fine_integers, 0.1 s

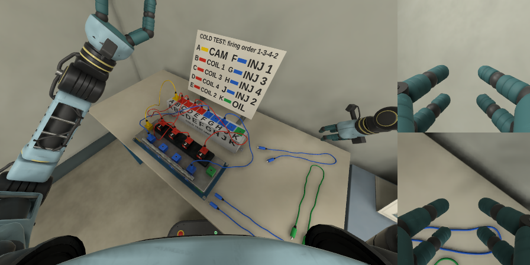R 455 -585 935, 42 -8 -91, -6 -100 6, 30, tips 18 -23 131, 19 23 131, -19 23 131, -19 -23 131. L 506 102 1362, 44 -67 60, 15 -60 -78, 30, tips 19 23 131, 19 -24 131, -19 -24 131, -19 23 131. Base. Head -2 52. Camera 128 -4 1401, 61 -2 -79, -4 -100 0
45461,-58534,93534,30003,-725,6562,3029,1816,-2312,13077,1857,2337,13090,-1857,2308,13096,-1857,-2301,13089,50617,10173,136219,-4846,11766,-24979,3005,1852,2266,13088,1857,-2360,13126,-1857,-2352,13148,-1857,2303,13107,0,0,0,-355,9090

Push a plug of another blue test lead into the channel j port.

49190,-48816,93918,31476,5900,6665,3030,1813,-2321,13077,1857,2341,13084,-1857,2339,13103,-1857,-2335,13097,50605,10165,136229,-4835,11774,-24975,3058,1852,2319,13086,1857,-2398,13121,-1857,-2306,13101,-1857,2306,13138,-6,-3,-3,-343,9090
